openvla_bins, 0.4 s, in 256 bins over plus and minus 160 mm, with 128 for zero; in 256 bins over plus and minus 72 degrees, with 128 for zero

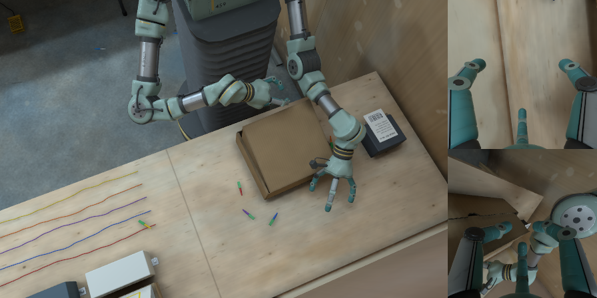R 191 -178 1191, 76 -2 64, 56 -46 -68, 41, tips 0 -29 146, 25 14 147, -25 14 147. L 353 162 1165, -14 92 35, -62 -36 70, 133, tips 0 74 147, 65 -37 147, -64 -37 147. Base. Camera 1243, 0 -34 -94

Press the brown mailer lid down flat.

138 156 94 129 121 115 75 128 128 128 128 128 128 128 128 128 128 128 128 128 128 128 239 128 128 128 128 128 128 128 128 128 128 128 128
